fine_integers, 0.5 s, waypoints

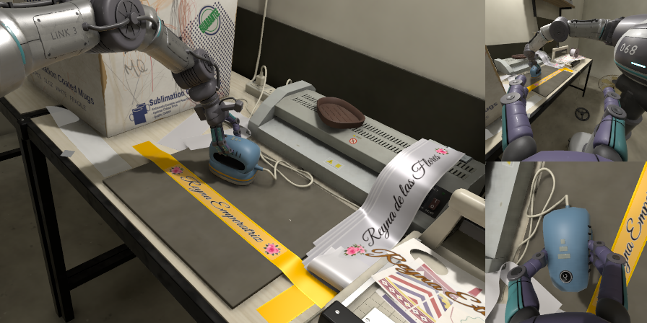R 397 -467 84, -2 -51 -86, -91 36 -20, 34, tips 0 -22 95, 8 23 97, -8 24 96. L 307 84 295, -26 -96 -7, -97 26 -2, 83, tips 0 50 96, 8 -49 97, -8 -49 97. Camera -348 -469 534, 83 -2 -55, 4 -99 10
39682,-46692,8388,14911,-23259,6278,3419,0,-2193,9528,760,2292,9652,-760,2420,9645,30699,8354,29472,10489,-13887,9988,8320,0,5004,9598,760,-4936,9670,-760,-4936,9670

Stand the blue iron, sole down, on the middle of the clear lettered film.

38678,-46735,10888,14904,-23265,6290,1962,0,1358,7257,760,-917,8255,-760,-785,8245,30641,8374,29490,10485,-13889,9989,8320,0,5004,9598,760,-4936,9670,-760,-4936,9670
